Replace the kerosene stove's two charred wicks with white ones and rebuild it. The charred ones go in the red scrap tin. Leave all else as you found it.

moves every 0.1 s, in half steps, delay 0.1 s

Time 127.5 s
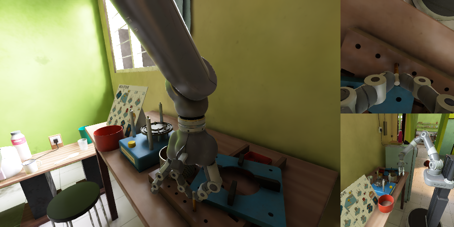C516 R510575329500600500411500546001t500486675i530600675m500510678r470602674e457436283

R491438533500502502500i500497501r500501499
R487434552t500514494i500497501m500477489r500497501
R484436571501500504500t500517492m500473486r500495502
R480444585t500519491m500469483
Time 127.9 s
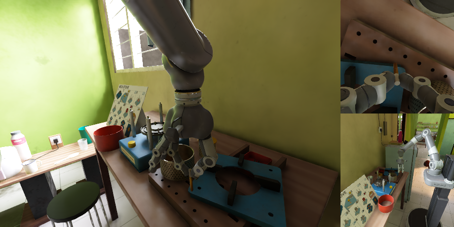C516 R508561336500600501412499547001t500486675i530596676m500510678r470601674e450430285

R480450591500502502500t500522489m500465480r500496501
R478452591t500523488m500464478r500498501
R478452591t500521490i500499500m500468482r500498501
R478454591t500520490i500499501m500469482e502502534
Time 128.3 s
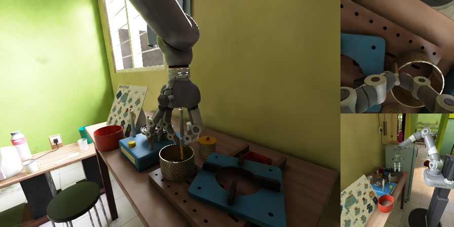C516 R504551353498600501412498548001t500486675i530595676m500510677r470595676e448428294

R478454593502500502500t500514494i500497502m500476488r500496502
R478454593t500512495i500498501m500480490r500498501
R478454591500502502500i500499500r500499500
R478454591i500501499r500501499
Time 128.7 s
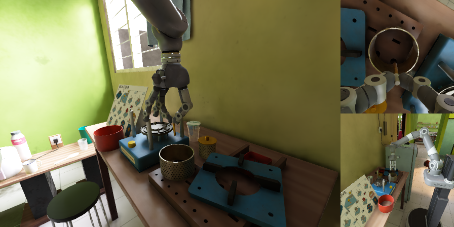C516 R499539376497600502412497548001t500486675i530593677m500510678r470592677e448428302

R478454593
R478454591502500502500
R478454591
R478454591
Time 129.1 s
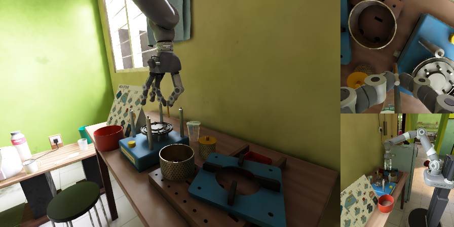C516 R494530394497600502413496548001t500486675i530593677m500510678r470593677e449430314

R478454591500502502500t500514494i500501500m500477489r500501500
R478456593t500517492m500473486
R478460593t500519491m500469483r500501500
R476472594502500500500t500522489m500465480
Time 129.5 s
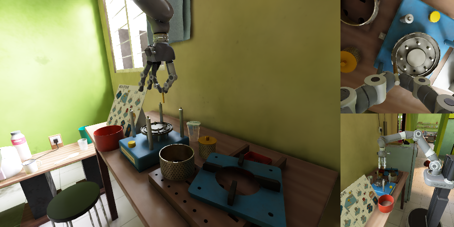C516 R489518417495600502413495549001t500486675i530594676m500510678r470594676e449435328

R480512585t500525487m500462476
R484554573t500527485m500459473
R492584553e520550541
R495594534502500500500
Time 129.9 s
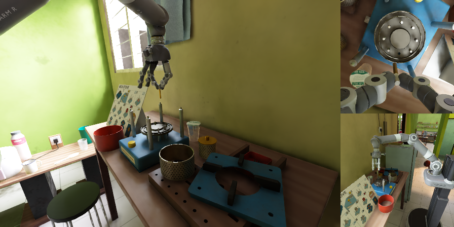C516 R484520436495600502413494550000t500486675i530595676m500510677r470595676e449445344

R498588517
R498578509
R499572504
R500564502
